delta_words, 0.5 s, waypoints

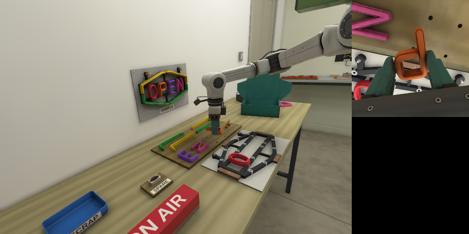R 158 326 704, 0 100 0, 33 0 94, 51. Base. Camera 396, -3 33 94, 100 9 0

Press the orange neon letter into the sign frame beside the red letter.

R right 35 near 42 tipnear 1 ccw 60 close 10 B500500500
